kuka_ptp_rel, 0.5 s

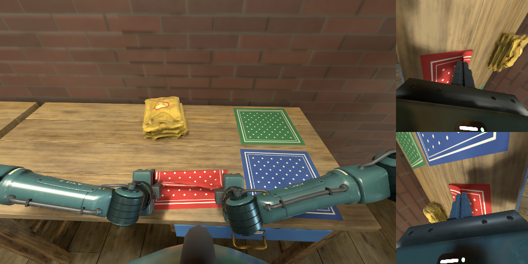R joints 67 32 -109 125 12 -88 16, 409 -90 864, 69 -1 -72, -72 0 -69, 2. L joints 71 43 -112 126 11 -77 14, 424 142 860, 69 -2 -73, 73 0 69, 2. Torso joints 428. Base. Head 0 42. Camera 113 0 1362, 74 0 -67, 0 -100 0

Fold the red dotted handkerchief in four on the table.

R: PTP_REL {A1 -3.65, A2 -2.25, A3 -5.66, A4 -0.71, A5 -10.81, A6 -4.00, A7 4.99}
R: GRIP(0.0)
L: PTP_REL {A1 -4.17, A2 -1.56, A3 -4.03, A4 -0.54, A5 -11.81, A6 -3.71, A7 5.79}
L: GRIP(0.0)
SET_torso({t1 -1.4})
